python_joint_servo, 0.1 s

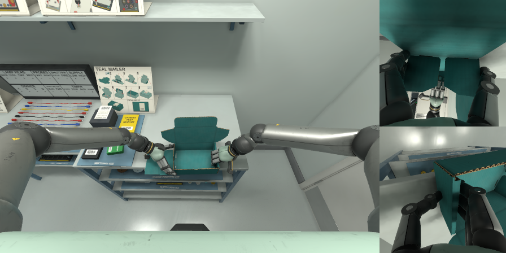R joints 67 44 -107 97 -38 -10 43, 483 -143 888, 11 35 -93, -3 94 35, 3, tips 0 -9 140, 23 11 145, 0 12 145, -23 13 145. L joints 67 37 -117 79 -17 25 -47, 495 84 880, -5 -71 -70, 100 -5 -2, 126, tips 0 83 141, 23 -69 146, 0 -78 144, -23 -86 139. Torso joints 920. Base. Head 0 52. Camera 130 0 1639, 61 0 -79, 0 -100 0
right.servo_j([1.175, 0.776, -1.867, 1.695, -0.667, -0.182, 0.759])
right.gripper.move(0.003)
right.move_thumb(0.000, -0.009, 0.140)
right.move_index(0.023, 0.011, 0.145)
right.move_middle(0.000, 0.012, 0.145)
right.move_ring(-0.023, 0.013, 0.145)
left.servo_j([1.174, 0.648, -2.047, 1.374, -0.304, 0.439, -0.814])
left.gripper.move(0.126)
left.move_thumb(0.000, 0.083, 0.141)
left.move_index(0.023, -0.069, 0.146)
left.move_middle(0.000, -0.078, 0.144)
left.move_ring(-0.023, -0.086, 0.139)
torso.move(0.920)
base.move(0.000, 0.000, 0.000)
head.move(0.000, 0.908)

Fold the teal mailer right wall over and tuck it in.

right.servo_j([1.192, 0.719, -1.876, 1.692, -0.742, -0.258, 0.820])
right.gripper.move(0.000)
right.move_thumb(0.000, 0.011, 0.130)
right.move_index(0.023, -0.002, 0.138)
right.move_middle(0.000, -0.005, 0.137)
right.move_ring(-0.023, -0.006, 0.136)
left.servo_j([1.170, 0.647, -2.045, 1.376, -0.297, 0.432, -0.816])
left.move_thumb(0.000, 0.082, 0.141)
left.move_index(0.023, -0.067, 0.147)
left.move_middle(0.000, -0.076, 0.146)
left.move_ring(-0.023, -0.085, 0.140)
